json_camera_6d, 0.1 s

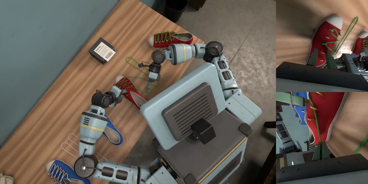R 60 -8 1123, -25 91 32, 8 -31 95, 3. L -85 10 1110, 47 -15 87, 44 -81 -38, 27. Base. Camera 1175, 1 -19 -98
{"right": {"position": [0.060, -0.008, 1.123], "rotation": [-0.964, -0.265, -0.003, 0.081, -0.305, 0.949], "gripper": 0.003}, "left": {"position": [-0.085, 0.010, 1.110], "rotation": [-0.766, -0.559, 0.318, 0.436, -0.815, -0.381], "gripper": 0.027}, "base": [0.000, 0.000, 0.000]}

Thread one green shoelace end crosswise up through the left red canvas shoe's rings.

{"right": {"position": [0.060, -0.008, 1.124], "rotation": [-0.964, -0.265, -0.004, 0.081, -0.307, 0.948], "gripper": 0.000}, "left": {"position": [-0.089, 0.010, 1.103], "rotation": [-0.766, -0.559, 0.317, 0.436, -0.815, -0.382], "gripper": 0.027}, "base": [0.000, 0.000, 0.000]}
